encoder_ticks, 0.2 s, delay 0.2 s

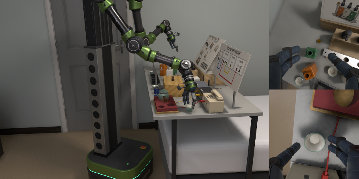R joints -15 26 45 -42 -57 -102, 630 -135 48, 0 -1 -100, -72 70 -1, 62, tips 0 -40 146, 12 38 147, -12 39 146. L joints 76 3 112 38 -109 60, 258 644 257, 17 43 -88, 68 -71 -22, 62, tips 0 40 145, 12 -39 147, -12 -39 147. Torso joints 771. Base. Camera 1064 -1633 654, -46 83 -31, 88 47 -4
1875,2349,2564,1571,1405,892,62,0,-40,146,12,38,147,-12,39,146,2918,2085,3318,2478,805,2735,62,0,40,145,12,-39,147,-12,-39,147,771,0,0,2048

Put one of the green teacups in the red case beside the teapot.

1875,2367,2510,1553,1433,926,47,0,-32,146,12,31,147,-12,31,146,2918,2085,3318,2478,805,2735,62,0,40,145,12,-39,147,-12,-39,147,771,0,0,2048
